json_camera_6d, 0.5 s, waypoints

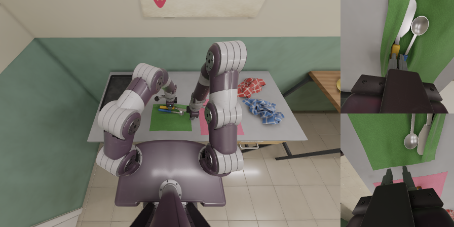R 147 19 789, 0 46 89, 1 -89 46, 30. L 0 -47 851, 0 45 89, -3 89 -45, 8. Base. Head 0 62. Camera 1565, 0 -47 -88
{"right": {"position": [0.147, 0.019, 0.789], "rotation": [-1.000, -0.009, 0.004, 0.010, -0.889, 0.459], "gripper": 0.030}, "left": {"position": [0.000, -0.047, 0.851], "rotation": [1.000, 0.023, -0.016, -0.028, 0.892, -0.451], "gripper": 0.008}, "base": [0.000, 0.000, 0.000], "head": [0.001, 1.083]}

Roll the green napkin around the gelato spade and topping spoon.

{"right": {"position": [0.147, 0.019, 0.789], "rotation": [-1.000, -0.009, 0.004, 0.010, -0.889, 0.458], "gripper": 0.030}, "left": {"position": [0.003, -0.037, 0.840], "rotation": [0.994, 0.092, -0.051, -0.105, 0.882, -0.460], "gripper": 0.020}, "base": [0.000, 0.000, 0.000], "head": [0.001, 1.083]}
